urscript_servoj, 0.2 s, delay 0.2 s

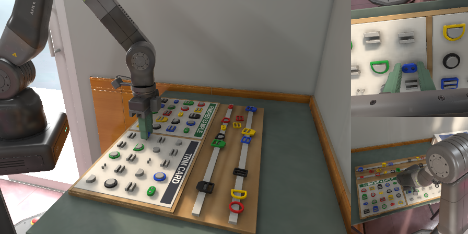R joints 7 38 106 0 37 19, 449 -113 40, 0 0 -100, 45 89 0, 27. Torso joints 430. Camera 430 -854 439, 13 89 -43, 99 -15 -2
servoj([0.1231, 0.6545, 1.8417, 0.0043, 0.6443, 0.3385])
rq_move(193)
set_torso([0.430])

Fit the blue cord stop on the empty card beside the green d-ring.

servoj([0.1225, 0.6841, 1.8452, 0.0043, 0.6136, 0.3364])
rq_move(210)
